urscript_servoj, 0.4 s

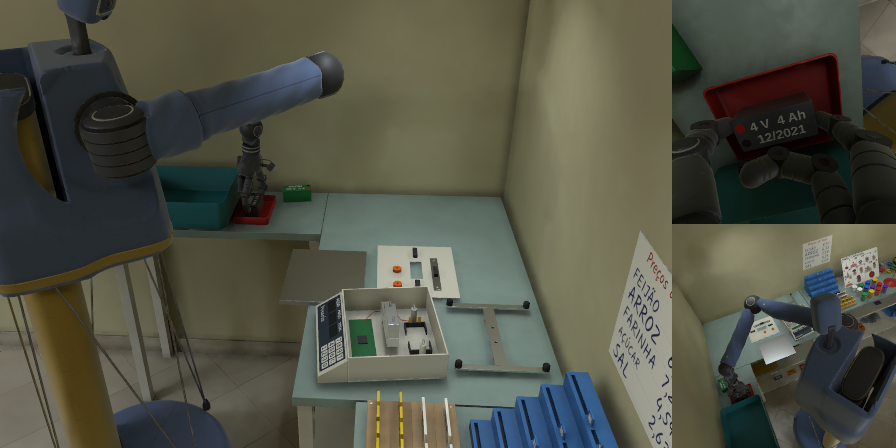R joints 95 -12 -112 96 -63 5 -22, 528 314 53, -7 3 -100, -77 -64 3, 61, tips 0 -73 175, 15 46 181, -15 -26 119. Torso joints 745. Base. Camera -78 -1553 1048, 39 78 -49, 89 -45 -1
servoj([1.6550, -0.2066, -1.9619, 1.6737, -1.1057, 0.0923, -0.3838])
rq_move(153)
set_thumb([0.000, -0.073, 0.175])
set_index([0.015, 0.046, 0.181])
set_middle([-0.015, -0.026, 0.119])
set_torso([0.745])
set_base([0.000, 0.000, 0.0000])

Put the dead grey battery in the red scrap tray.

servoj([1.6515, -0.2059, -1.9643, 1.6758, -1.1019, 0.0849, -0.3806])
rq_move(119)
set_thumb([0.000, -0.084, 0.175])
set_index([0.015, 0.071, 0.180])
set_base([0.000, 0.000, 0.0003])
